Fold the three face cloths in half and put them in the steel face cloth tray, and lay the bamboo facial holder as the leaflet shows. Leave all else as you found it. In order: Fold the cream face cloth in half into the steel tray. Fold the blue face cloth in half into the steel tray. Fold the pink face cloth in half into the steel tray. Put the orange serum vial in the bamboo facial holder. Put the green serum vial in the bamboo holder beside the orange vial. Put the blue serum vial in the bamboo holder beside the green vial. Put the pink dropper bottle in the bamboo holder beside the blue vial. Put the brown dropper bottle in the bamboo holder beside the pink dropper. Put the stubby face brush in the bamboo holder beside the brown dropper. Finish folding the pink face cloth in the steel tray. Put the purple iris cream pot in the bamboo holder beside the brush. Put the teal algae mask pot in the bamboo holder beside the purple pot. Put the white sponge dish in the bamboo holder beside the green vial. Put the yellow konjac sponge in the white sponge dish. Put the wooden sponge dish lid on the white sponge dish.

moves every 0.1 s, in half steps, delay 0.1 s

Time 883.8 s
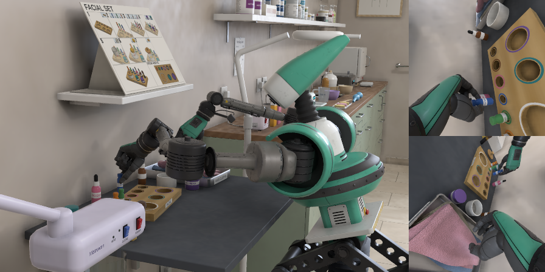C511 R484617775480590538440519423026t515526624i521568625m504567625r487567622l473570609e586588788 L434622690447583482532500405005t515467624i516440625m506455563r490457556l478458550e486582594

L520516497500494500500
L513514496500496500500
L508508497t503486495i502513495
hold
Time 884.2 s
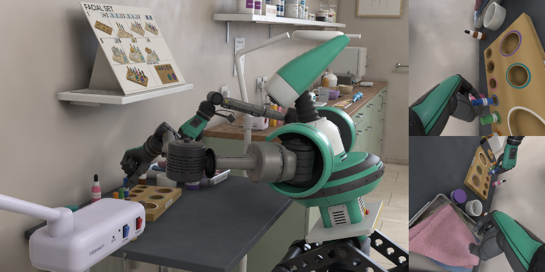C511 R484617775480590538440519423026t515526624i521568625m504567625r487567622l473570609e586588788 L438626690448583479537500407005t515467624i516440625m506455563r490457556l478458550e486584594

hold
hold
hold
L500502500501500498500
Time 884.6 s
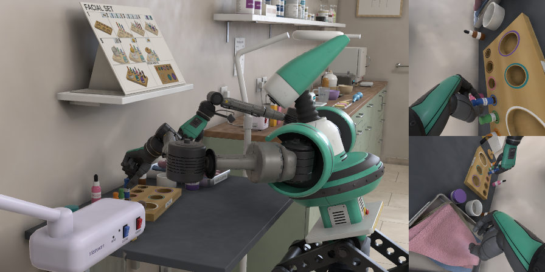C511 R484617775480590538440519423026t515526624i521568625m504567625r487567622l473570609e586588788 L439626690448583479537500407005t516467624i516440625m506455563r490457556l478458550e486584593

L497504501
L497504501
L500504500
L501506498
